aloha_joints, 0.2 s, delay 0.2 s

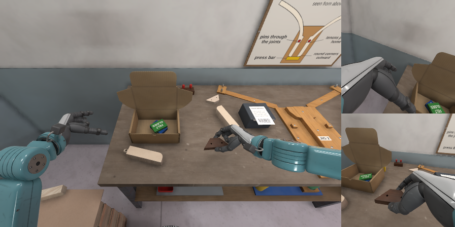R joints 61 69 -92 126 12 -33 115, 429 -175 899, 7 61 -79, 99 -12 0, 22, tips 15 21 124, 16 71 125, 6 45 63. L joints -5 14 11 137 21 -64 65, 461 260 981, 55 -61 -57, -74 -67 0, 72, tips 15 12 123, 16 -106 124, 6 -44 75. Torso joints 330. Base. Head 0 48. Camera 139 0 1384, 67 0 -74, 0 -100 0
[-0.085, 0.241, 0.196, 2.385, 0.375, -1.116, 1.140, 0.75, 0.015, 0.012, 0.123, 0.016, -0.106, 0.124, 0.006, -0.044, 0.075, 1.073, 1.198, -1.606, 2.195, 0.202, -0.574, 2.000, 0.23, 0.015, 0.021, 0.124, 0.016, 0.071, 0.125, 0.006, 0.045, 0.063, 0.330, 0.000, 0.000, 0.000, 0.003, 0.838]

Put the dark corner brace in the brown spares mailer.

[-0.085, 0.241, 0.196, 2.385, 0.375, -1.116, 1.140, 0.75, 0.015, 0.012, 0.123, 0.016, -0.106, 0.124, 0.006, -0.043, 0.075, 1.084, 1.194, -1.604, 2.204, 0.220, -0.586, 1.993, 0.07, 0.016, 0.042, 0.119, 0.018, 0.050, 0.119, 0.006, 0.045, 0.063, 0.330, 0.000, 0.000, 0.000, 0.003, 0.838]
